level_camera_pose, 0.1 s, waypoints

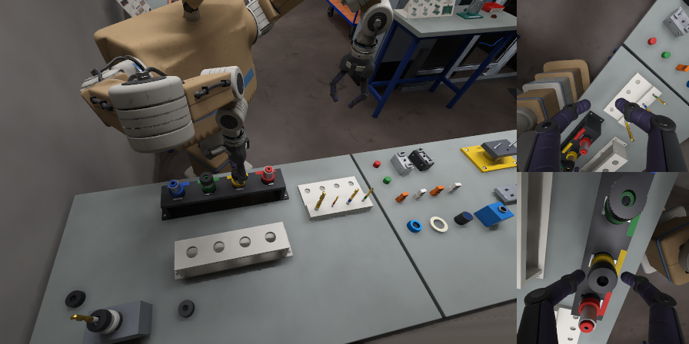R -55 585 427, 0 100 0, -41 0 91, 50, tips 0 -33 146, 0 33 147. L 280 447 612, 0 100 0, 79 0 -61, 33, tips 0 25 146, 0 -25 147. Base. Camera 738, 2 81 59, 100 -2 0
R486646357500600500459500591050t500500500i500500500 L570612403500600500579500439033t500500500i500500500 B500500500

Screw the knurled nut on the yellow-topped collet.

R486646357499600500412500547050 Lt500501500i500499500
